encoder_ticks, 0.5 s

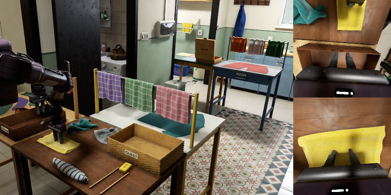R joints 67 -14 -121 51 -57 -3 -23, 427 86 24, 1 0 -100, -4 100 0, 42. L joints 91 53 -121 99 -60 -4 45, 446 289 154, 0 1 -100, -100 -1 0, 24. Torso joints 889. Base. Camera -387 -1185 839, 75 56 -34, 61 -79 3
2806,1894,675,2623,1405,2009,1785,42,3088,2653,666,3176,1363,2001,2561,24,889,0,0,2048

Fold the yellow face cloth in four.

2797,1890,670,2609,1411,2010,1778,42,3089,2653,666,3177,1363,2002,2561,24,889,0,0,2048
